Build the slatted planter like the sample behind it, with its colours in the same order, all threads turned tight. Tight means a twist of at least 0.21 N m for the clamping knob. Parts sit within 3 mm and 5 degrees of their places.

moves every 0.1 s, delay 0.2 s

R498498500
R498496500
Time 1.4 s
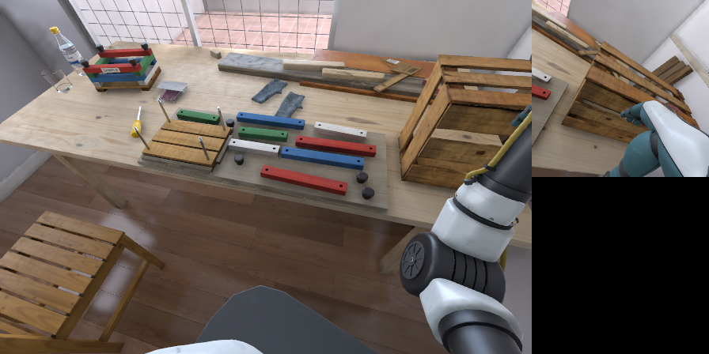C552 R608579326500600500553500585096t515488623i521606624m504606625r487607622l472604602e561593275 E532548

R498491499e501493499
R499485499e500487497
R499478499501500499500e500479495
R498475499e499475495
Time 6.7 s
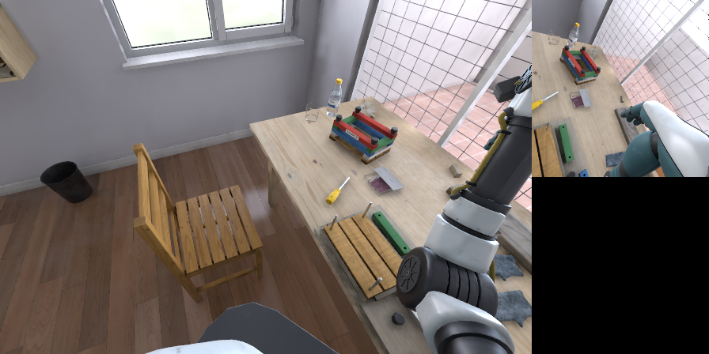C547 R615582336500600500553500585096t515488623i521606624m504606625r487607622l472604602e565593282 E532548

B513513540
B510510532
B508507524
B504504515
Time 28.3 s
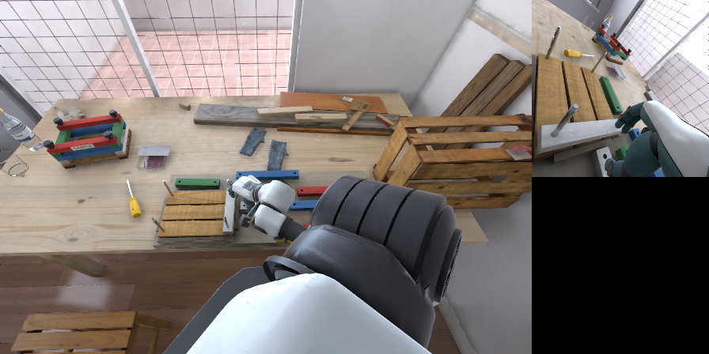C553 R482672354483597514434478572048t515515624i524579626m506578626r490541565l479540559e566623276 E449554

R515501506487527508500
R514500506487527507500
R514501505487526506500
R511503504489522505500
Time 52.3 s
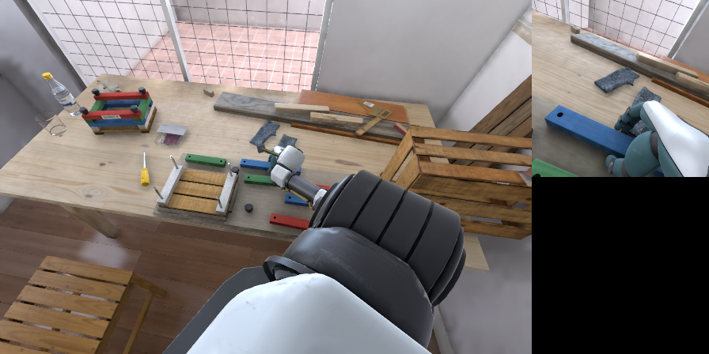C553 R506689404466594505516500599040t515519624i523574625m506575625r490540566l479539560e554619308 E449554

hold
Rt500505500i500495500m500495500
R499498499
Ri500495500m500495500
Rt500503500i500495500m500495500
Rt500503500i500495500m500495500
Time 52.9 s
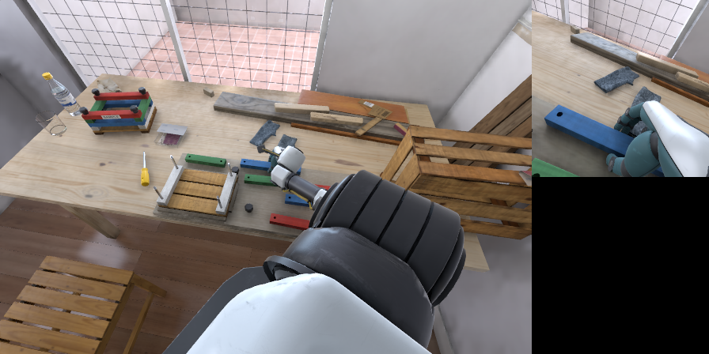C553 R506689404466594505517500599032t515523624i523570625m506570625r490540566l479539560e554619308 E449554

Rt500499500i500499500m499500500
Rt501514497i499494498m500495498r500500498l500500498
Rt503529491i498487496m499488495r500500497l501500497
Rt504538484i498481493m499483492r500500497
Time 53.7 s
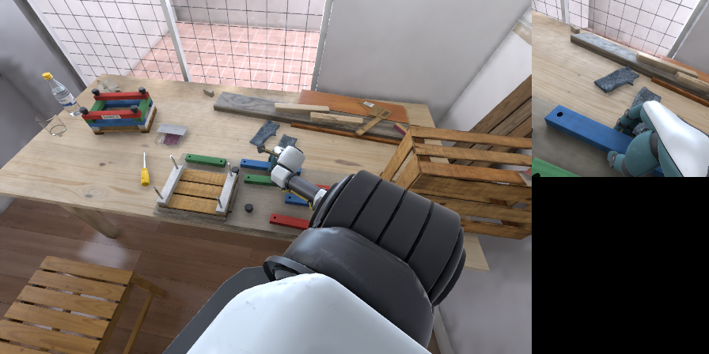C553 R506688404466594505517500599026t515526624i524567625m506567625r490540562l479540556e554619308 E449554

R487461497
R475459494t504537484r500501497l500501498
R462460492
R452463490
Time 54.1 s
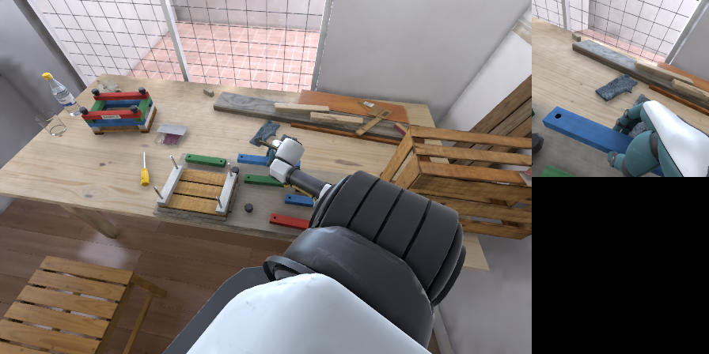C553 R501675403466594506517500599026t515526624i524566625m507567625r490540559l479540553e559616309 E449554

R449465489r499501498l500501498
R448466489
R448467489
R446471489500500500500
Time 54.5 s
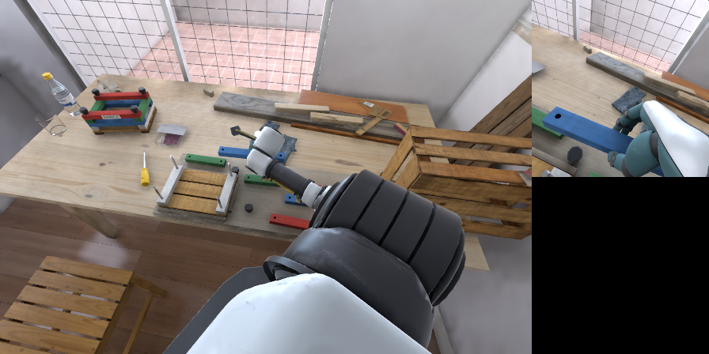C553 R483662399466594506517500599025t515526624i525566625m507567625r490542556l478541551e547621309 E449554

R444475488
R442482487
R441488487
R445495488
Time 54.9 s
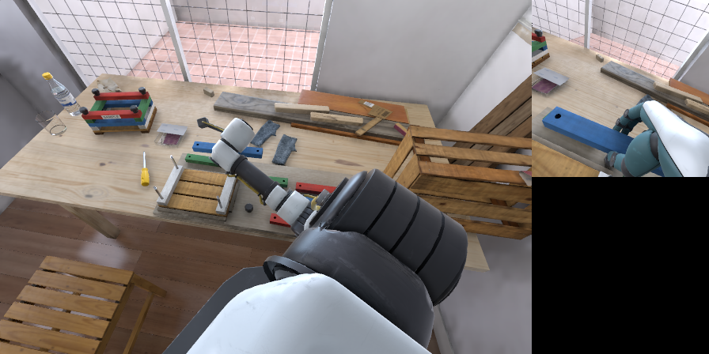C553 R461652395466594505517500599025t515526624i525566625m507567625r490542556l478541551e524626306 E449554

R452500489
R466505492
R483510495
R496510498
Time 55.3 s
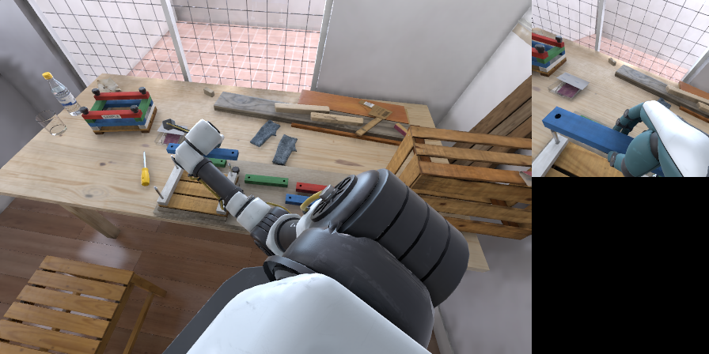C553 R442652391466594505517500599025t515526624i525566625m507567625r490542556l478541551e505624302 E449554

R501505499
hold
Rt506537484r500501500
hold
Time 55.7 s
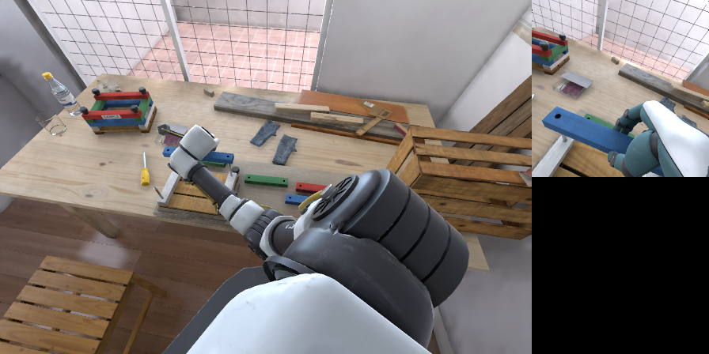C553 R441656391466594505517500599025t515526624i525566625m507567625r490542556l478541551e504624301 E449554

hold
hold
hold
R501498498
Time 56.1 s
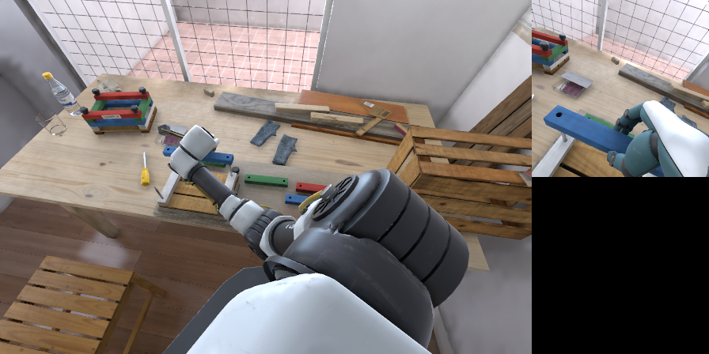C553 R441656391466594505517500599025t516526624i525566625m507567625r490542556l478541551e504624301 E449554

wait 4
R500500498
R500502498500500501500
R501504498
R501504499
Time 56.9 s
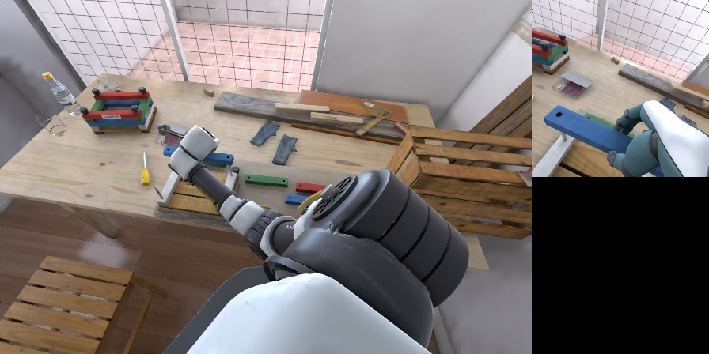C553 R441656390466594505517500599025t516526624i525566625m507567625r490542556l478541551e504625301 E449554

R501504499
R500504499
R500503498
R500503498
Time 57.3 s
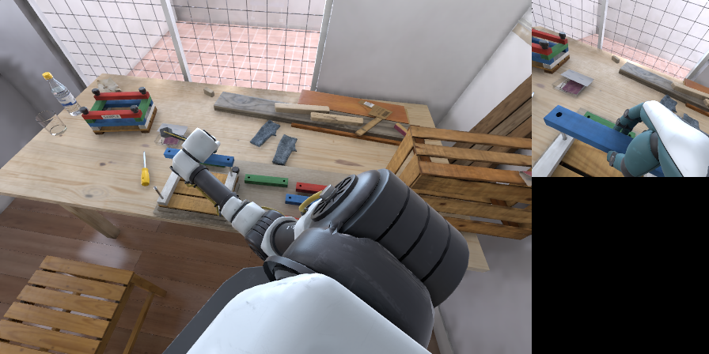C553 R441659390465594505517501599025t516526624i525566625m507567625r490542556l478541551e505625301 E449554

R500503498
R500504499
R500504499
R500503499t504537484m499483493
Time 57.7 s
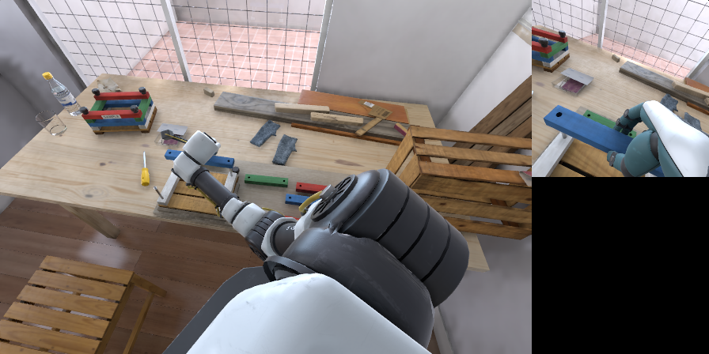C553 R441661390465594505517501599025t516526624i525566625m507567625r490542556l478541551e505625300 E449554

R500501498
R501500498
hold
hold
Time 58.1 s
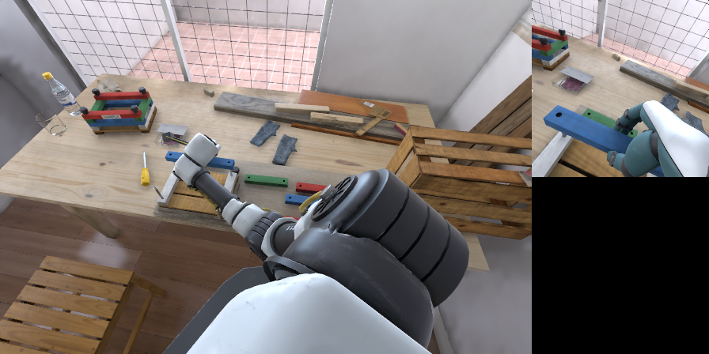C553 R441662390465594505517501599026t516526624i525566625m508567625r490542556l478541551e505625300 E449554

hold
R500506499
R500516499500500499500
R500526499
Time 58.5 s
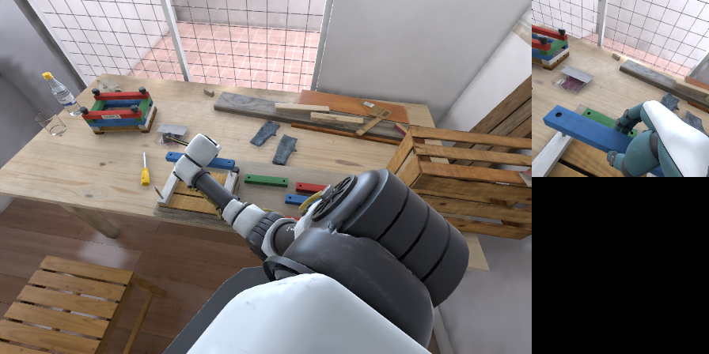C553 R441663390465594505517501599026t516526624i525566625m508567625r490542556l478541551e505625300 E449554

R499529499
R500525498
R500517498
hold
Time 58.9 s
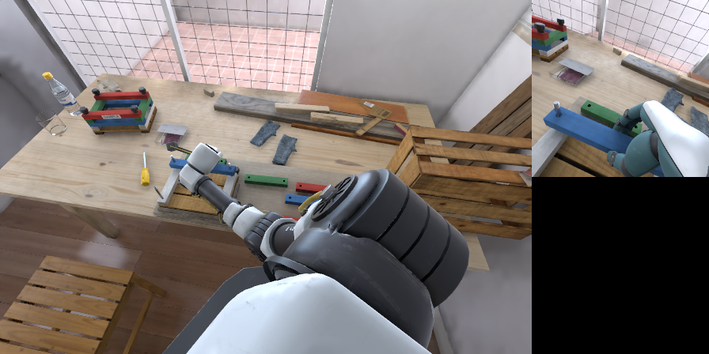C553 R441675390466594505517501599026t516526624i525566625m508567625r490543556l478541551e504625300 E449554

R500501498
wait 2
R500499499t502520494i498489497m499491497
Rt499500500i500499500m500499500
Rt500498500i500502500m500502500
R500496499t500497500i500504500m500504500
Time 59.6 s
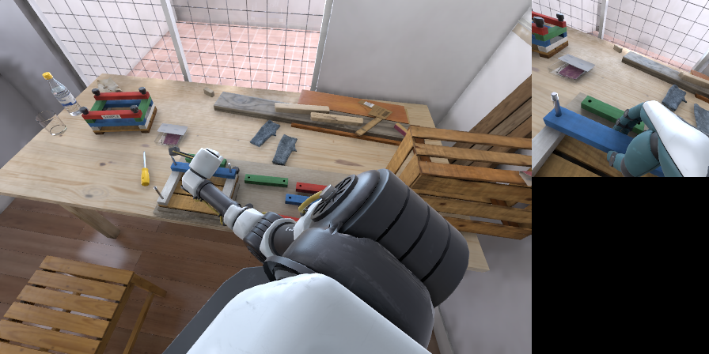C553 R441677390466594505517501599027t516525624i525567626m507567625r490543556l478541551e504625300 E449554

R500488499t500491500i500510500m500511500r500499502l500499501
R502478499501500500500t499491500i499509500m499509500r500497503l501497503
R510469496503501498500t499495500i499505500m499505500r500498506l501498505
R520464492504501495500t499500500m499500500r500499504
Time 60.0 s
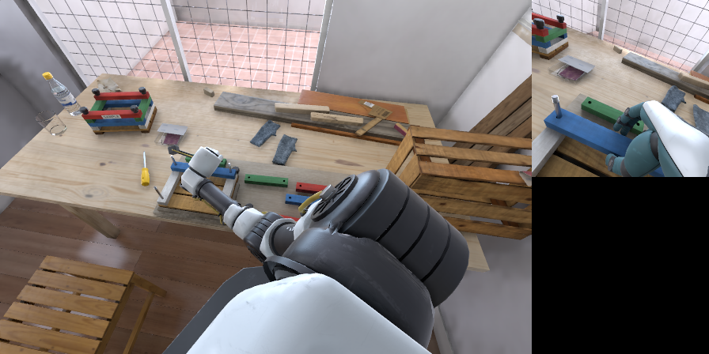C553 R442673390466594506517500599045t516517624i524576626m507577625r490541558l478540552e504625299 E449554

R533466488506501492500r500500503
R544473485508501491500r500500502l500500502
R551483483509502491500r500500502
R553489483508502492500r500500502l500500502
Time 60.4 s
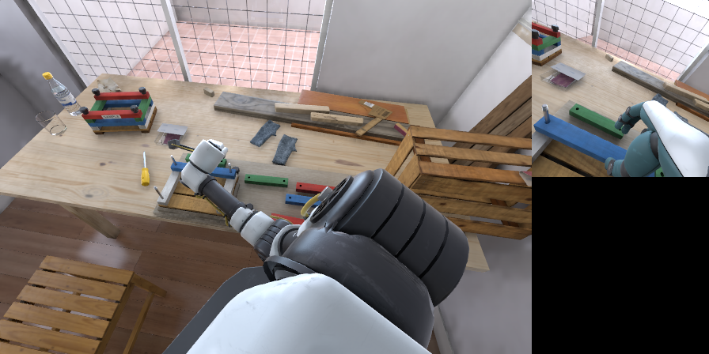C553 R454661387474596513518491598045t515516624i524577626m506577625r490540563l479539556e513629295 E449554

R554497483507501493500r500500502
R553502483507501494500r500500502l501500502
R553507483506501494500
R553508483505501494500
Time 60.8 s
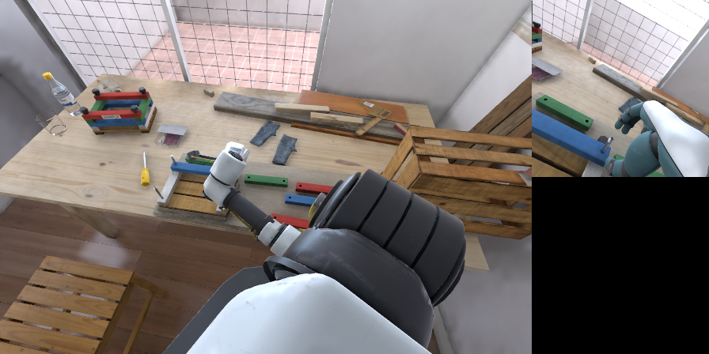C553 R475659381484596524518479596045t515516624i524577626m506577625r490540565l478539559e533631287 E449554

R552508484502501493500
R552508484500501492500
R552508485497501491500
R552508485494501490500
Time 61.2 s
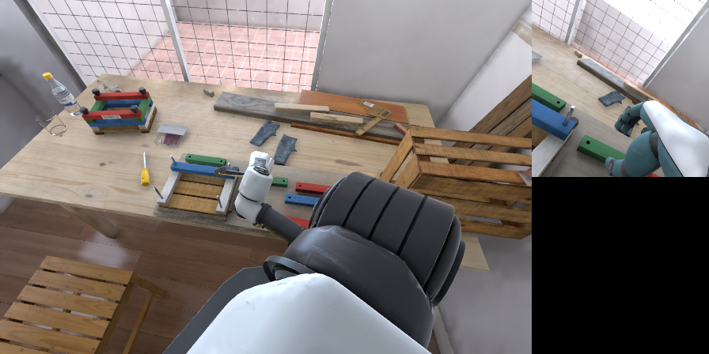C553 R496663375493596528517474595045t515516624i524577626m506577625r490540566l479539559e554627283 E449554

R552508486491501489500
R551508486489501489500
R551508486489502488500
R551508487489502488500
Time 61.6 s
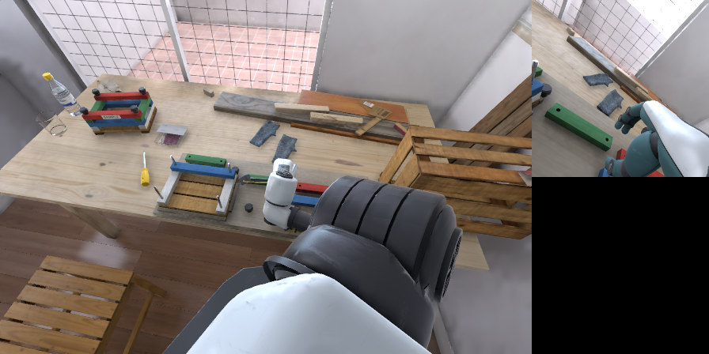C553 R518667369506598518515482597045t515516624i524577626m506577625r490540566l479539559e574616287 E449554

R550508487489501488500
R550509487489501488500
R545510488490501489500
R536512490492501491500
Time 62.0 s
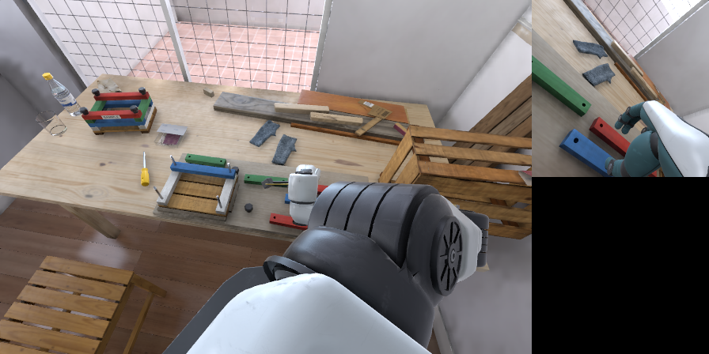C553 R539671363522597503515494599045t515516624i524577626m506577625r490540566l479539559e589597296 E449554

R522515494495501494500
R508516497
R500511499
hold
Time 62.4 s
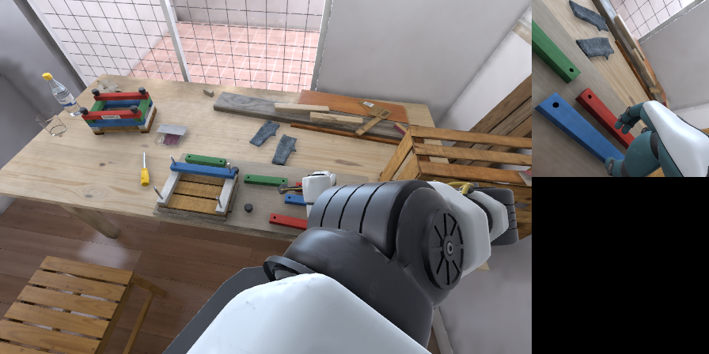C553 R549677360530595495516500599045t515516624i524577626m506577625r490540566l479539559e591594296 E449554

hold
hold
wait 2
R497499500
hold
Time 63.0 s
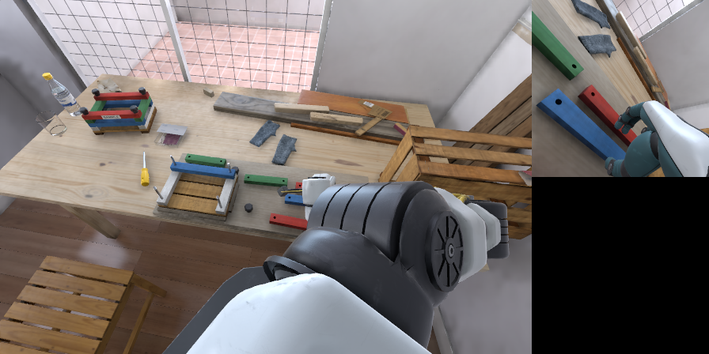C553 R550678360530595495516500599045t515516624i524577626m506577625r490540566l479539559e590596295 E449554

hold
hold
R499506501i500499500
R499514501499500500500t500506499i500496499m500497499
R499519501t500503500i500498500m500498500
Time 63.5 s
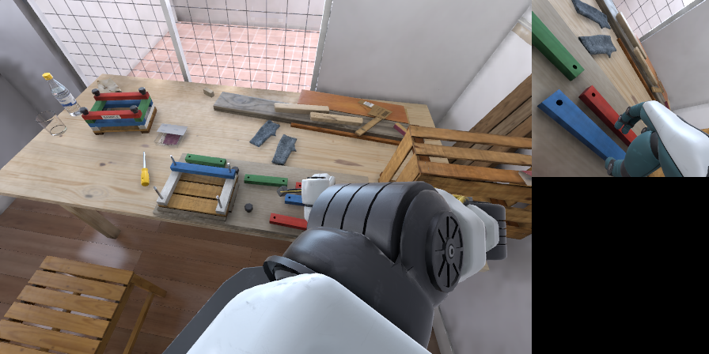C553 R549678360530595495516500599045t515516624i524577626m506577625r490540566l479539559e589598294 E449554

R498519500t500507499i500496499m500497499r500500499l500500499
R499516500t500499500i500501500m500501500r500500501l500500501
R499513500i500501500m500500501l500500501
R499507500t500497501m500500501r500500501
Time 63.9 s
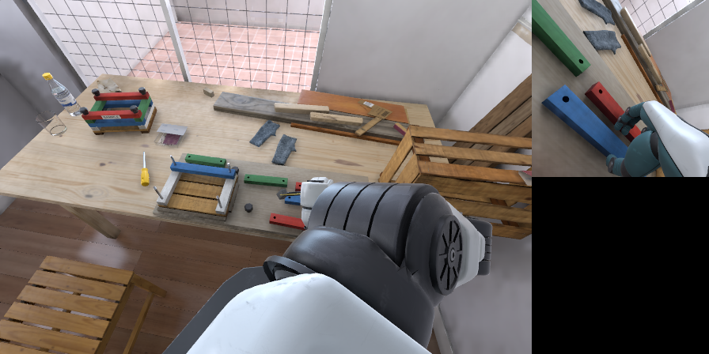C553 R549686361530595494516501599036t515522624i524573625m506574625r490540565l479539559e584606288 E449554

hold
hold
Rm500501500
hold
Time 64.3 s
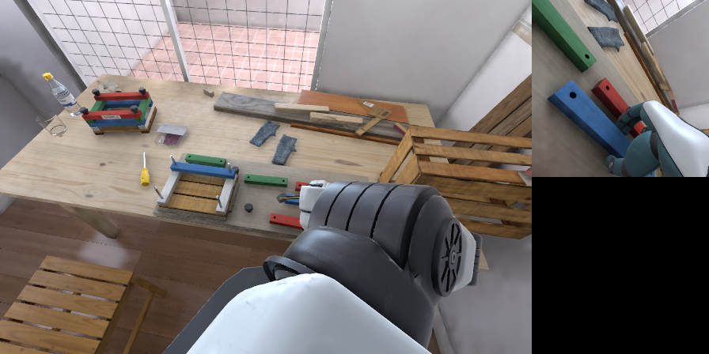C553 R549689361530595495516500599040t515519625i524575625m506574625r490540567l479539560e583608287 E449554

hold
hold
Rt500506500i500495500m500495500
hold
Rt500506500i500495500m500495500
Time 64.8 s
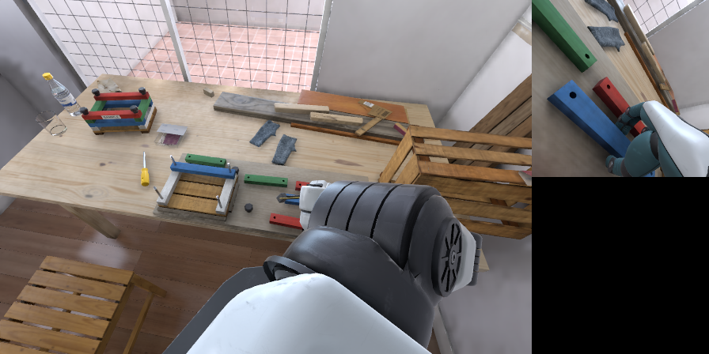C553 R549689361530595495516501599038t515520625i524574625m506573625r490540567l479539560e583608287 E449554

Rt500505500i500495500m500495500
Rt500500499i500495500m500499500
Rt501508498i499497499m500496498r500500499l500500499
Rt502524493i499491498m500490496r500500497l500500498
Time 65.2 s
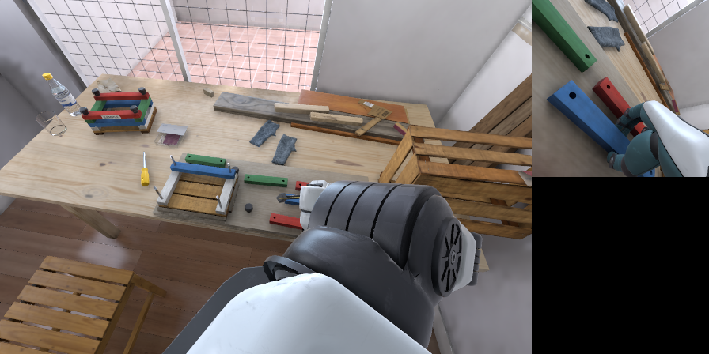C553 R549689361530595495516501599029t515524625i524568626m506569626r490540567l479539560e583608287 E449554

Rt504537485i498485495m499484493l501500497
R499493500t504538484i498482494m499483493r500500497
R499483500i498481493m499481492r500500497l501501497
R496473502499497499500i498480493r500500497
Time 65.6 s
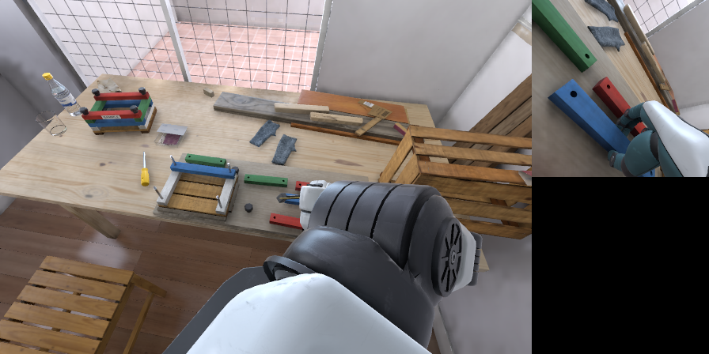C553 R549688361530595494516501599026t516528624i524568625m506568625r490540563l479539557e583607287 E449554

R490467505498494498500t504537484r500500497l501500498
R481469510495488497500i497481494r500500497l500500498
R471477516492481496500
R464484520490475495500r500501497l500500498
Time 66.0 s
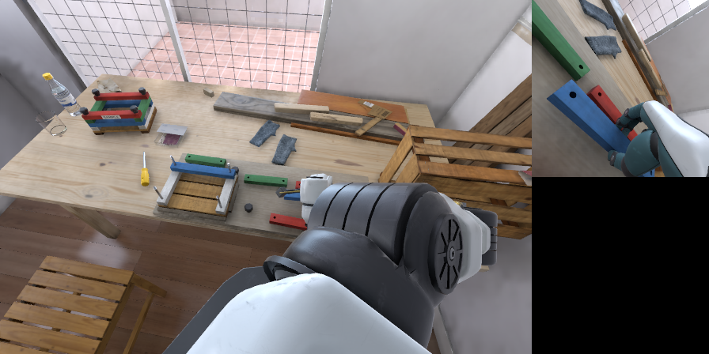C553 R546677363533594494508503600026t515527624i524568625m506568625r490540560l479539554e588598296 E449554

R463486520490473494500
R464485519490472494500l500501498
R466485517491472495500
R467484516492472496500r499501499
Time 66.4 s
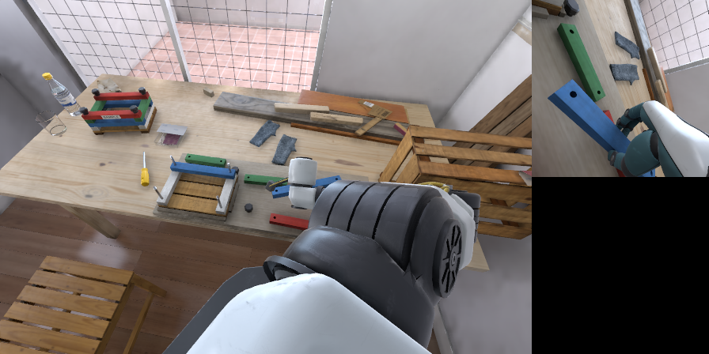C553 R533672370542591495474517595026t515527624i524568625m506568625r490541557l479540552e583600304 E449554

R469484514493472496500
R469484513493472496500r500502499l500501499
R470484512493473496500
R471485510494473497500
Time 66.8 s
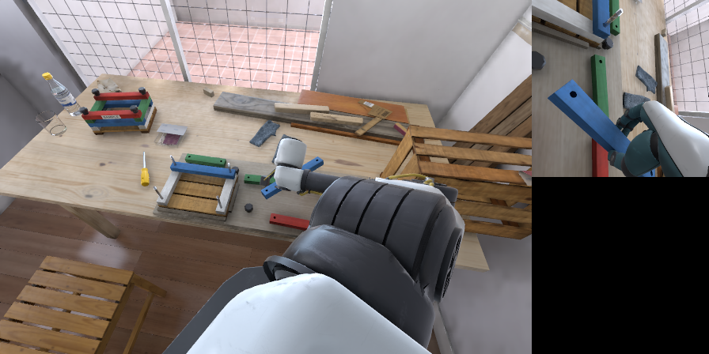C553 R521666376547588502442529576026t515527624i524568625m506568625r490542556l478541551e577603310 E449554

R472485508495472498500
R473486505495472499500
R473486503495472499500
R472487501495473499500
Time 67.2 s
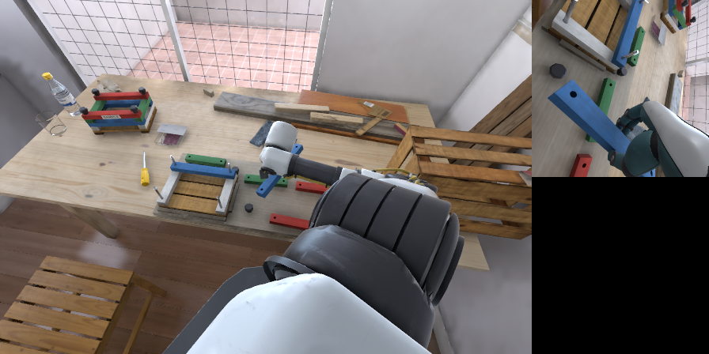C553 R511660380547587513420536547026t515527624i524568625m506568625r490543556l478542551e570605315 E449554

R472488499495473500500
R472489497495473501500
R473489495495472502500
R473490493495472503500
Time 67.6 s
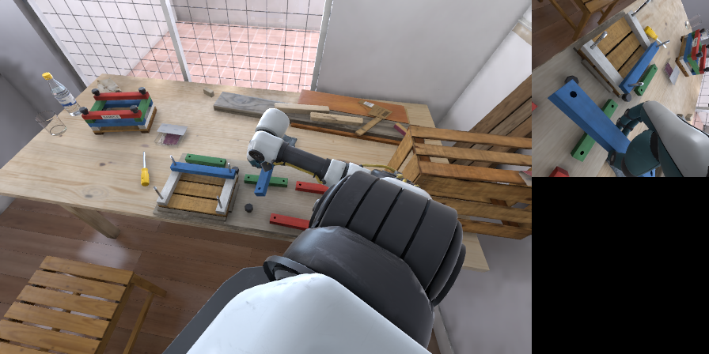C553 R500656381541588524409539512026t515527624i524568625m506568625r490543556l478542551e563607318 E449554

R473491491496473503500
R473492488496473504500
R473492485495473505500
R473493483495473505500
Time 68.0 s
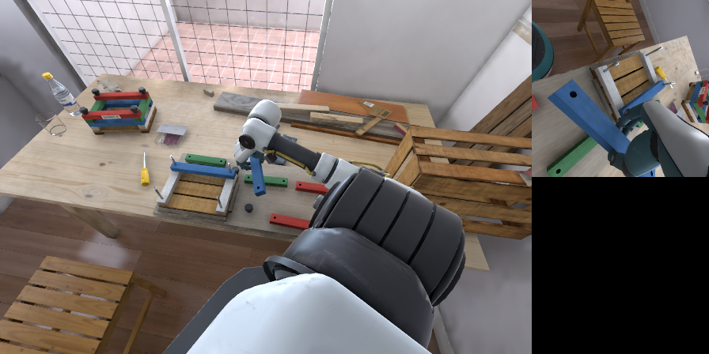C553 R489653377526591531409534475026t515527624i524568625m506568625r490543556l478542551e557610320 E449554

R474493482495473506500
R474493479494473507500
R474493477494474508500
R474494474494474509500
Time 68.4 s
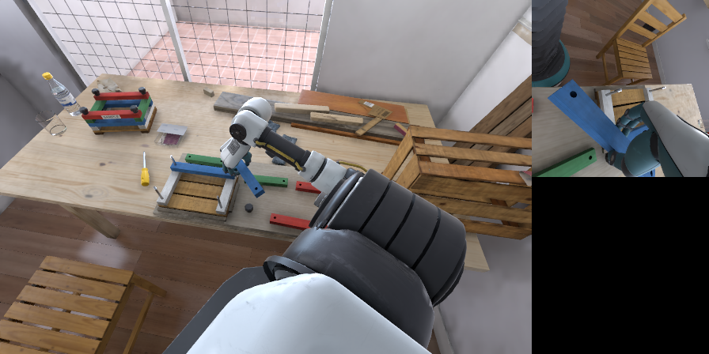C553 R478651371507595531423525442026t515527624i524568625m506568625r490543556l478542551e550612321 E449554

R476493473494474509500
R477493471493474509500
R478493470493475510500
R481494473494479509500
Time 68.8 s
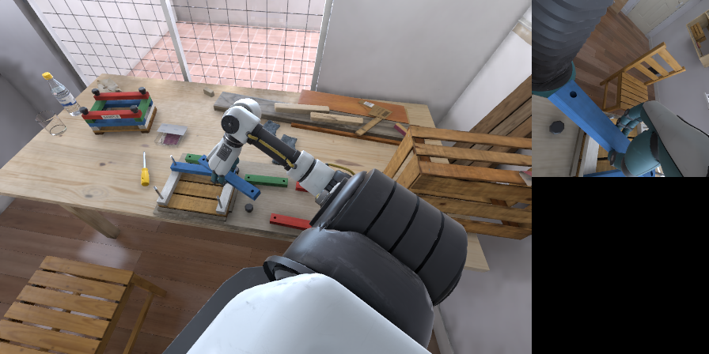C553 R468649360485597521446510416026t515527624i524568625m506568625r490543556l478542551e542615321 E449554

R486494480496485507500
R492496487498491505500
R497497494499496502500
R499498498
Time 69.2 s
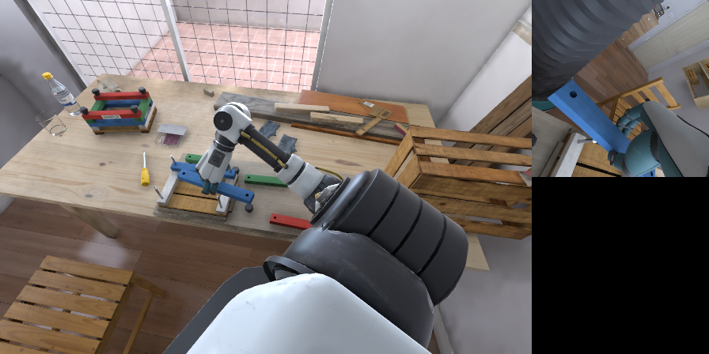C553 R461647351472595511466501406026t515527624i524568625m506568625r490543556l478542551e538617319 E449554

hold
R500499499500500500500
B501500501
R500498499 B506497511
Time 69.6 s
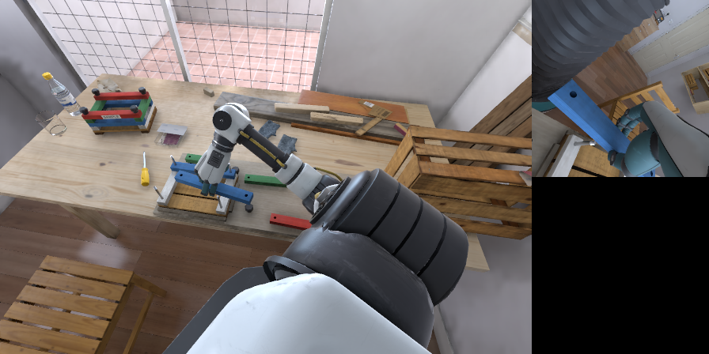C553 R461647351471595510467500406026t515527624i524568625m506568625r490543556l478542551e537617319 E449554

B515493529
B525490545
B529489551
B526490545
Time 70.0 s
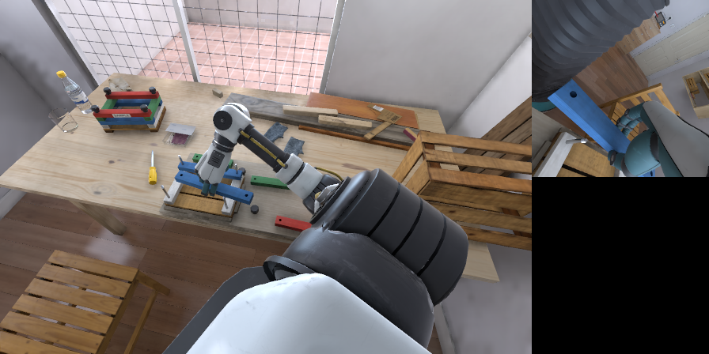C553 R460647352471595510467500405026t515527624i524568625m506568625r490543556l478542551e535617322 E449554

B517493530
hold
hold
hold
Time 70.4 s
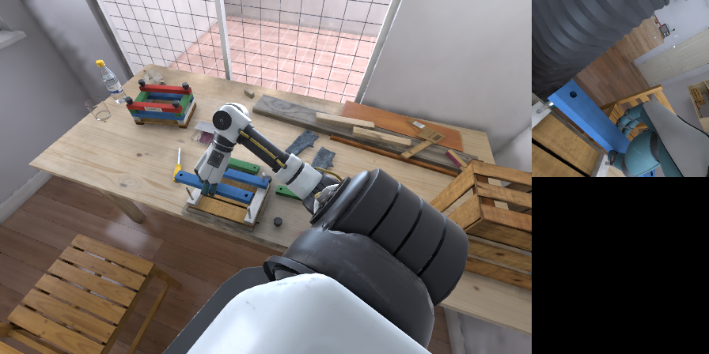C554 R462648349472595509467499406026t515527624i524568625m506568625r490543556l478542551e539617316 E449554

hold
hold
R496501504
hold
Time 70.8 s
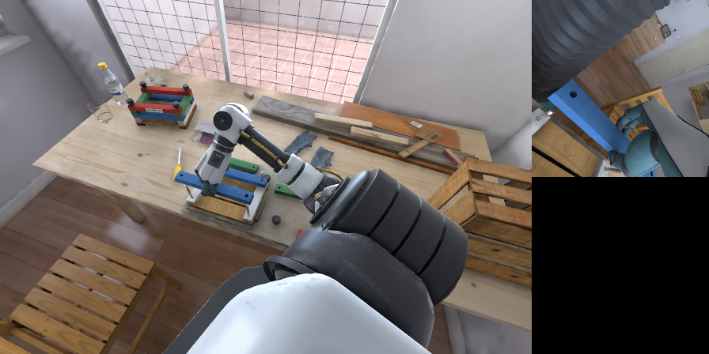C553 R461647352471595510467500406026t515527624i524568625m506568625r490543556l478542551e536617321 E449554

hold
Rt503537484m499482493
hold
hold
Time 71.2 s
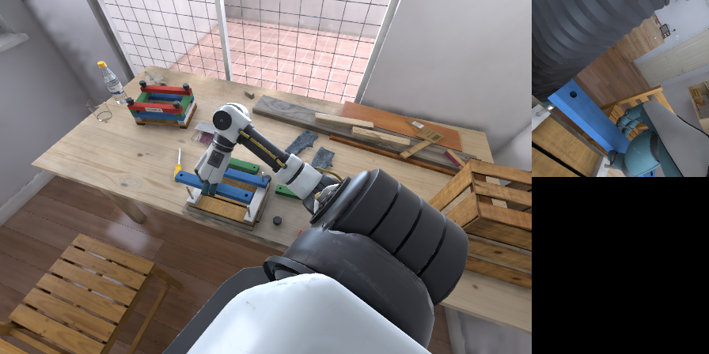C553 R461647351471595510467500406026t515527624i524568625m506568625r490543556l478542551e537617319 E449554

R500508499
R500518499
R500521499
R500516499
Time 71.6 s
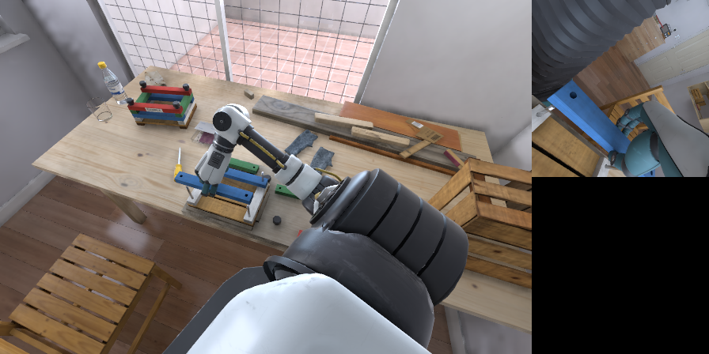C553 R461651351471595510467500405026t515527624i524568625m506568625r490543556l478542551e536618318 E449554

R500508498
R500503498501500500500
R500499499
hold
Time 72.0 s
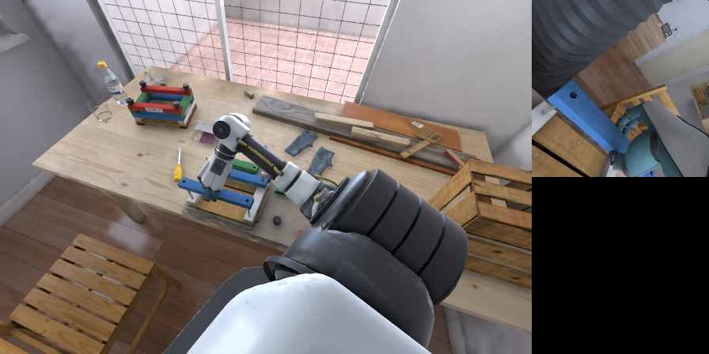C553 R461656351471595510467500406026t515527624i524568625m506568625r490543556l478542551e536619316 E449554

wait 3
R500498498
hold
hold
R500498499
hold
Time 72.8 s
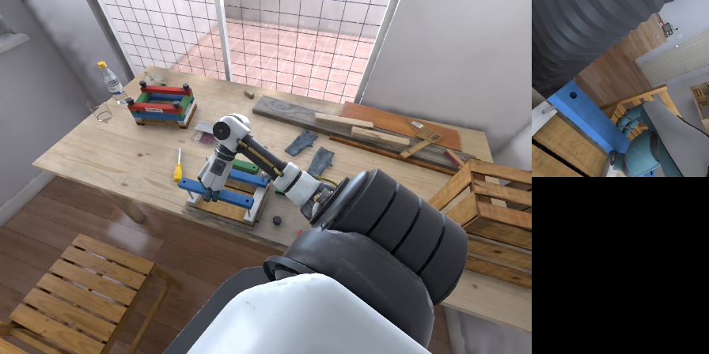C553 R461656351471595511467501405026t515527624i524568625m506568625r490543556l478542551e536619316 E449554

hold
R500499499501500500500
R499501499503500499500
R499503499504500499500
R499504499
R500504499
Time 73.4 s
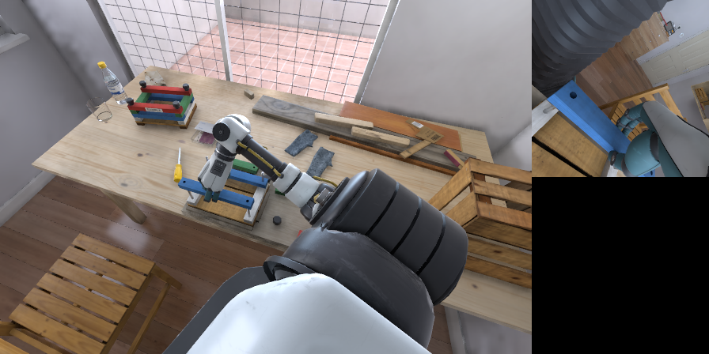C553 R461657351472595513467503406026t514527624i524568625m506568625r490543556l478542551e535620315 E449554

R500504499i497480493
R500504499
R499504499
R499504499
